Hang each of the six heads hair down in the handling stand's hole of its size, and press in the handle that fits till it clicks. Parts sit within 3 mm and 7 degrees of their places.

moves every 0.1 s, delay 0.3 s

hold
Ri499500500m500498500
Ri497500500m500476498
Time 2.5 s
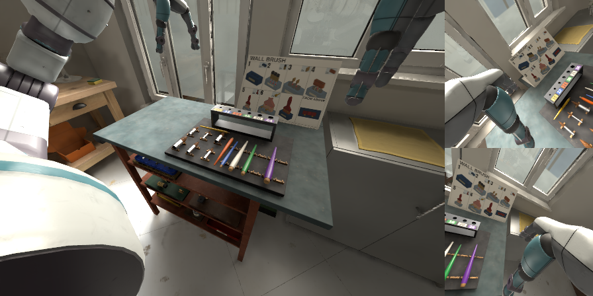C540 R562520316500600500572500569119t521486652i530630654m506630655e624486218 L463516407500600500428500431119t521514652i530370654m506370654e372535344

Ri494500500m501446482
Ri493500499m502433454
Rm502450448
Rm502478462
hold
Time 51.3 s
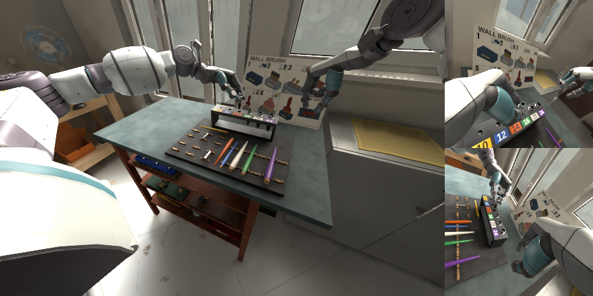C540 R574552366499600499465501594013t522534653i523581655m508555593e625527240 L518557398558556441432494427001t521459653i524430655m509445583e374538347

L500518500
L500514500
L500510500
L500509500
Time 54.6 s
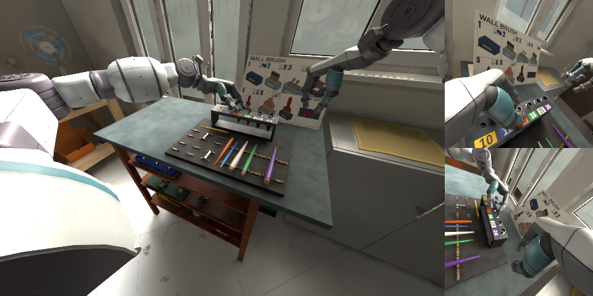C540 R574552366499600499465501594013t522534653i523581655m508555593e625527240 L518565398557557441431495428012t521465653i523419655m509445592e373538346

L482494467523517503500e484490486
L483501466523518503500e485492485
L484504466523518503500e484492484
L484507466522518503500
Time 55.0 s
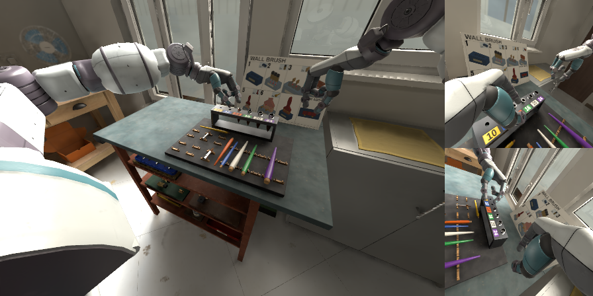C540 R574552366499600499465501594013t522534653i523581655m508555593e625527241 L510559389544573449419509443011t521464653i523420655m509446593e368533341

L484508465522518503500
L485510465522518504500
L485511465523518504500
L485514466523518503500
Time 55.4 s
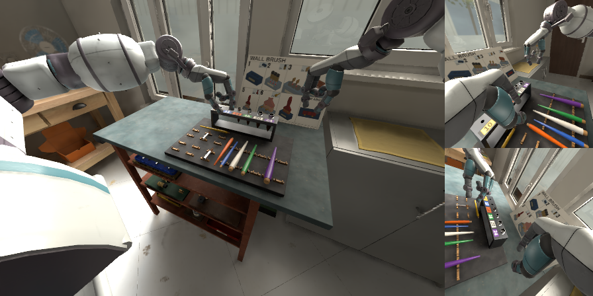C540 R574552366499600499465501594013t522534653i523581655m508555593e625527240 L502561375530590467407521471011t521464653i523420655m509446593e361529333

L485516466522517503500
L486518467522517503500
L487519468522518503500
L488522471521517503500
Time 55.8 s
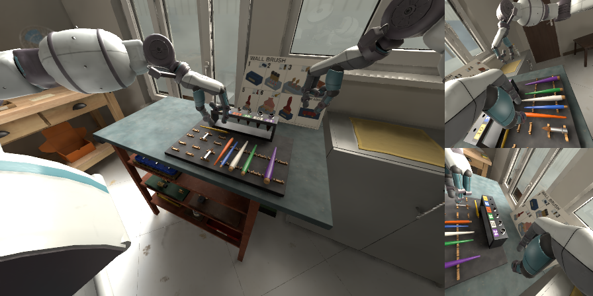C540 R574552366499600499465501594013t522534653i523581655m508555593e625527240 L495567362521598494402521503011t521464653i523420655m509446593e354524324

L489523475519515503500
L492523482513510502500e493498487
L496520490506505502500
L498512496502502501500
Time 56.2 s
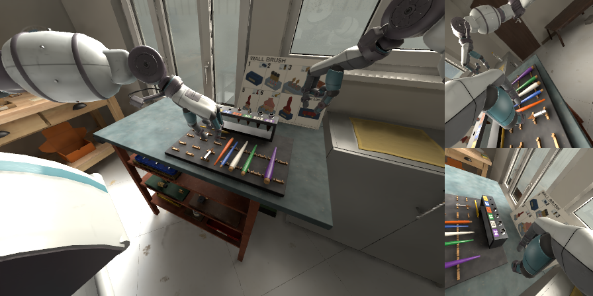C540 R574552366499600499465501594013t522534653i523581655m508555593e625527241 L489576350519596521406511533011t521464653i523420655m509446593e348520315

hold
hold
hold
hold
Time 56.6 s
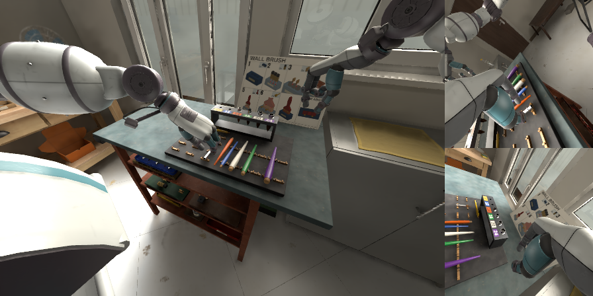C540 R574552365499600499465501594013t522534653i523581655m508555593e625527240 L487582346519594529409506540011t521464653i523420655m509446593e347519313

hold
L500508501499500499500
L499515501
L499517500499500499500
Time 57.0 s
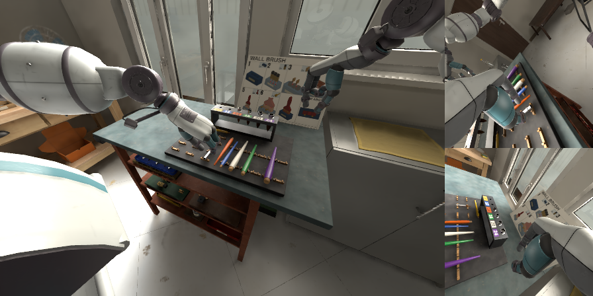C540 R574552365500600499465501594013t522534653i523581655m508555593e625527240 L487582346519594529409506540011t521464653i523420655m509446593e347519313

L500514500
L500508500
hold
hold
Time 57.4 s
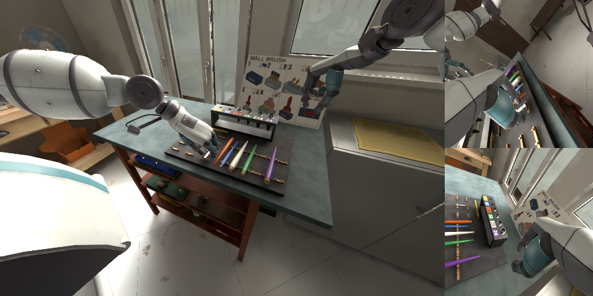C540 R574552365500600499465501594013t522534653i523581655m508555593e625527240 L487588346520594528409508540011t521464653i523420655m509446593e348519313

Lt501500500
Lt501499500i500503500
Lt501495500i501507500
hold
Lt501495500i501507500
Lt501494500i501507500
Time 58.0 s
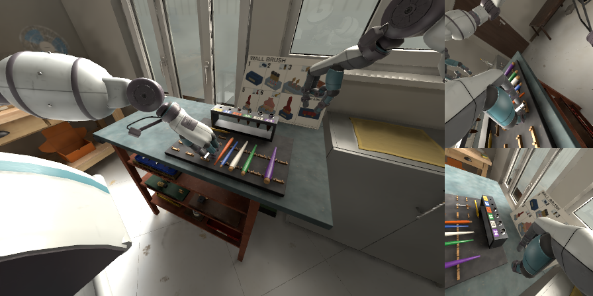C540 R574552365500600499465501594013t522534653i523581655m508555593e625527241 L487588346520594528409507540010t520463653i523421655m509446593e348519313

Lt501494500i501507500
Lt501493499i501507499
Li500502499
Lt502494498i501506498
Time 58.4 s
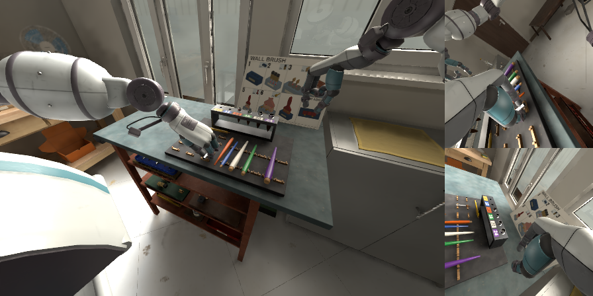C540 R574552365500600499465501594013t522534653i523581655m508555593e625527241 L487588347520594528409507540003t520461654i524429656m509446593e348519313

Lt502491497i501509497m500500497
Lt502489497i502512496m500501496
Lt502489497
Lm500500496
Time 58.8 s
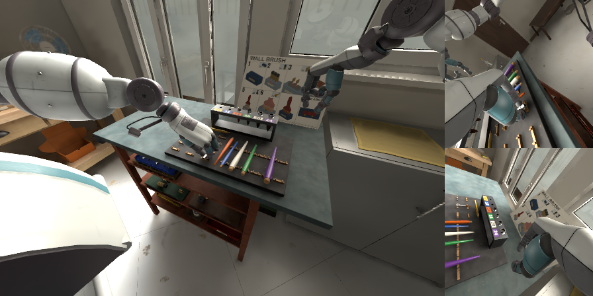C540 R574552365500600499465501594013t522534653i523581655m508555593e625527241 L487588347520594528409507540000t520459654i525431655m509446593e348519313

Lm500500496
Lm500500496
L500499500m500500496
L500490500
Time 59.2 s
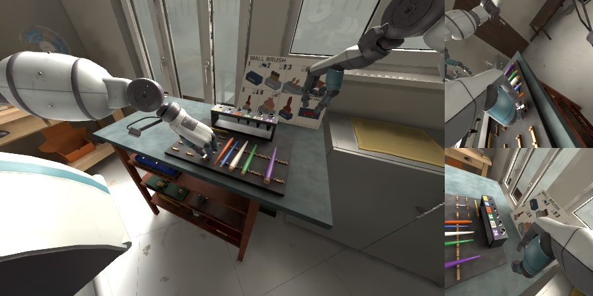C540 R574552365500600499465501594013t522534653i523581655m508555593e625527241 L487589347520594528409507540000t520458653i525432655m509446588e348519313

L501480502498499499500t502491498i501509497m500500496
L502472508491494497500t502494499i501506499m500499497
L504469515484489496500t502495499i501505499
L505471521480486495500t502494499i501506498m500499501
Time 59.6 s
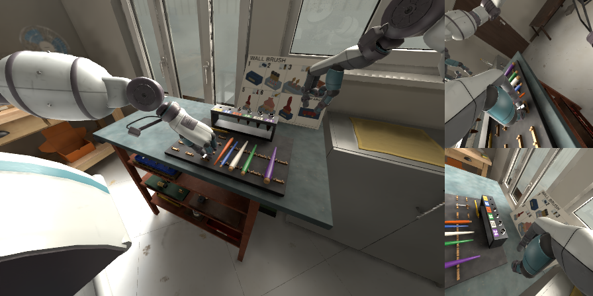C540 R574552365499600499465501594013t522534653i523581655m508555593e625527240 L487586346520594527409508540000t520458653i525432655m509446583e347519312

L506475524479485494500t501493498i501507497
L506478526478485494500t501492498i501508497m500499500
L506480527478485494500t501490497
L506482528478485494500t502490497i502510497m500499498
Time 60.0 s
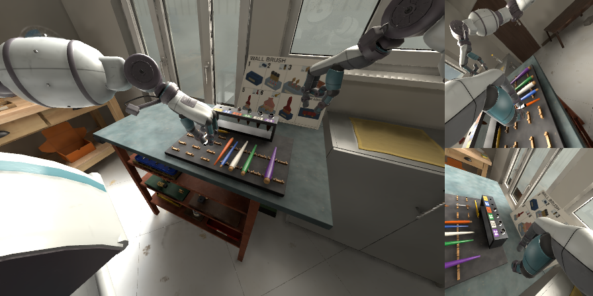C540 R574552365500600499465501594013t522534653i523581655m508555593e625527240 L489574352523597508404521521000t521459654i525432655m509445581e349521315

L507484529478484494500t502489497i502511497m500500498
L507486529478484494500
L507487529478485494500
L507487530478485494500m500500499
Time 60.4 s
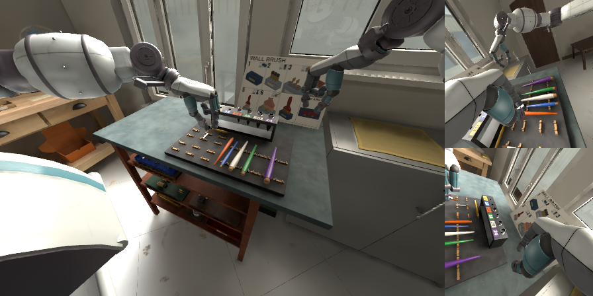C540 R574552365500600499465501594013t522534653i523581655m508555593e625527240 L492565363532593482405531491000t520458653i525432655m509444580e351523320

L507489530478484494500t502491498i501510497
L507490530479484494500t502490497i501511496
L508492529479484494500
L509493529478484494500
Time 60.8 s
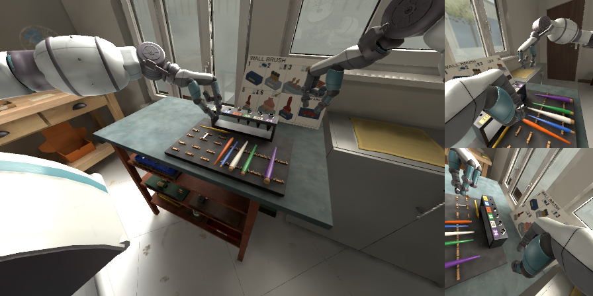C540 R574552365500600499465501594013t522534653i523581655m508555593e625527240 L496558375545580462413530460000t520458653i525432656m509444579e354525325

L508495530478484494500
L509497530479485494500
L510499529479485494500
L511504527480485495500
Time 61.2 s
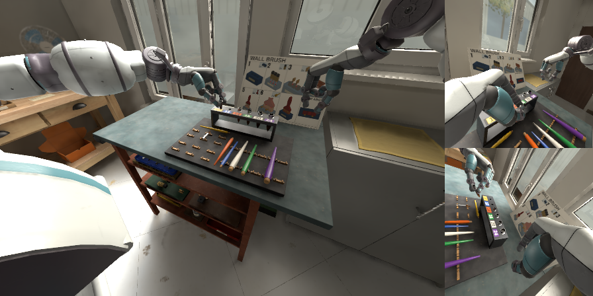C540 R574552365500600499465501594013t522534653i523581655m508555593e625527240 L500554387562561450428518433000t520458653i525433655m509444579e357526329

L511508523482487495500
L509513515488491496500
L507515508494495498500
L504510503t502491498i501508497
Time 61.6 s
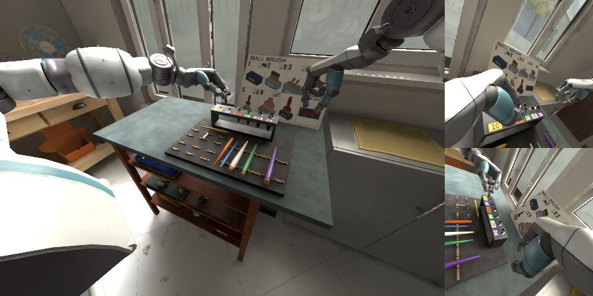C540 R574552365500600499465501594013t522534653i523581655m508555593e625527240 L505554399576540449445500417000t520458653i525433655m509444579e361528333

L502503500500499500500t502494499i501505498m500500501
L500500499m500500502
Lm500501503
Lm500501503
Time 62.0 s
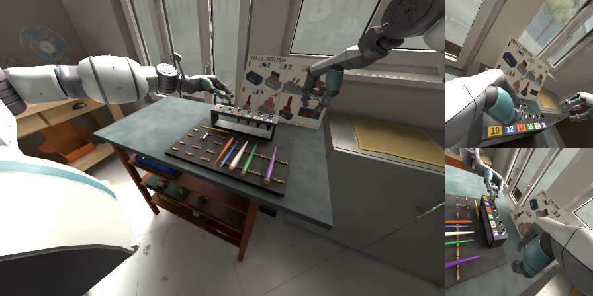C540 R574552365500600499465501594013t522534653i523581655m508555593e625527240 L508558402581533451450494414000t520458653i525433655m509444579e362529334

Lm500501503
hold
hold
L501506500498500502500
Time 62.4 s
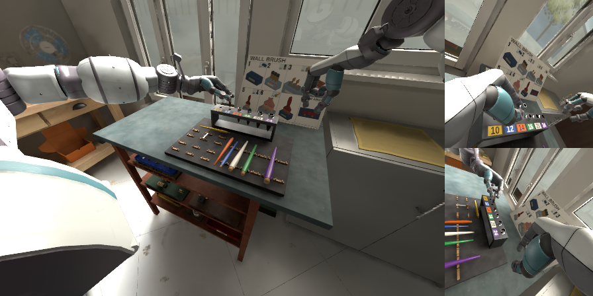C540 R574552365500600499465501594013t522534653i523581655m508555593e625527240 L508558402581533452451494413000t521458653i525432655m509445582e362529334

L501512500497500504500
L501515501
L501515501499500501500
L500513500
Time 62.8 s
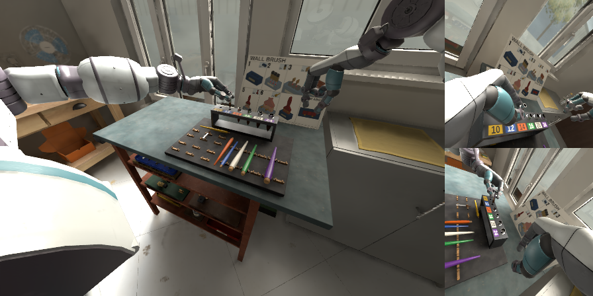C540 R574552365500600499465501594013t522534653i523581655m508555593e625527241 L508560402580535451451491414000t521458654i525432655m509446583e362529335

L500510500
L500508500
L500508500
hold
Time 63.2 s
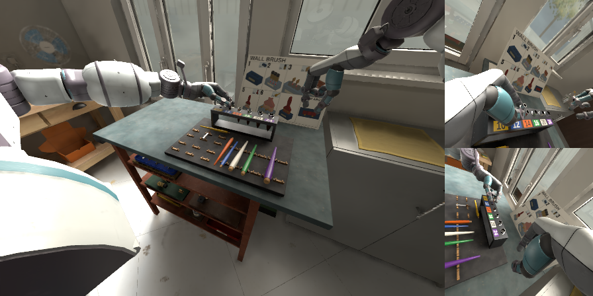C540 R574552365500600499465501594013t522534653i523581655m508555593e625527240 L508566402580535450451489414000t521458654i525432655m509446583e363530336

L500502500
hold
hold
Lt501496499i501504499
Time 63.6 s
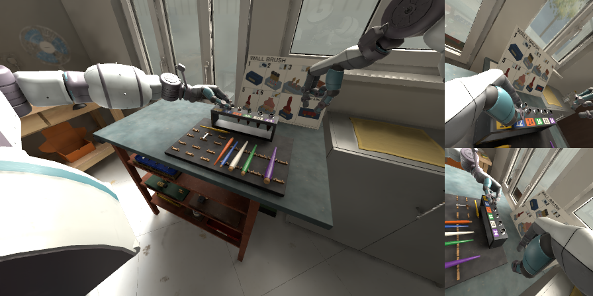C540 R574552365500600499465501594013t522534653i523581655m508555593e625527240 L508568402580535450451489414000t521459654i525432655m509446583e363531336

Lt500499500i500501500
Lt500501500i500499500
hold
Lt500501500
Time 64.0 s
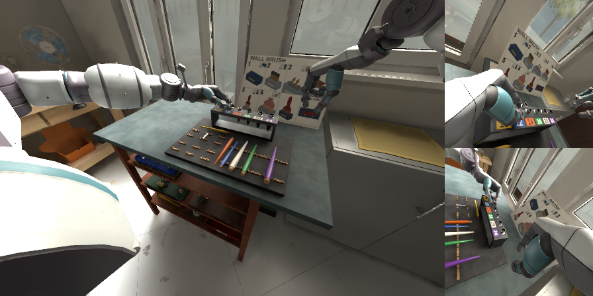C540 R574552365500600499465501594013t522534653i523581655m508555593e625527240 L508568402580535450451489414000t521459654i525431655m509446583e363531336

Lt500501500i500499500
Lt500503500i499497500
Lt501506499i499491499m500500503
Li499490500m500500506
